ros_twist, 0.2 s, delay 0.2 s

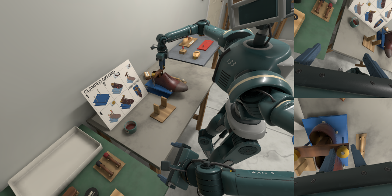R 476 -354 1010, 0 0 -100, -23 -97 0, 40. L 332 413 1077, 56 -48 -68, -29 -88 38, 110. Base. Camera 296 684 1634, 23 -71 -66, -97 -23 -9

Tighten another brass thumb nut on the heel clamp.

right_twist: {linear: {x: 0.000, y: 0.000, z: 0.000}, angular: {x: -0.01, y: 0.00, z: 2.23}}
right_gripper: {position: 0.040}
left_twist: {linear: {x: 0.000, y: 0.000, z: 0.000}, angular: {x: 0.00, y: 0.00, z: 0.00}}
left_gripper: {position: 0.110}
cmd_vel: {linear: {x: 0.000, y: 0.000}, angular: {z: 0.00}}
